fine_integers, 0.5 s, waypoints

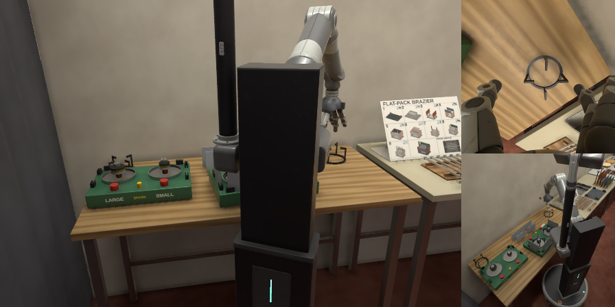R 716 -51 145, -1 0 -100, 96 -29 -1, 146, tips 0 -86 176, 30 125 157, 0 84 178, -30 125 157. Base. Camera -921 -193 656, 87 35 -36, 36 -93 -3
71554,-5137,14468,-25141,-18704,101,14634,0,-8563,17607,3034,12481,15690,0,8401,17831,-3034,12473,15671,0,0,0

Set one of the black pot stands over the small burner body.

73475,-7592,11521,-24524,-19517,-35,14625,0,-8556,17607,3034,12454,15701,0,8392,17839,-3034,12527,15714,-1,3,1
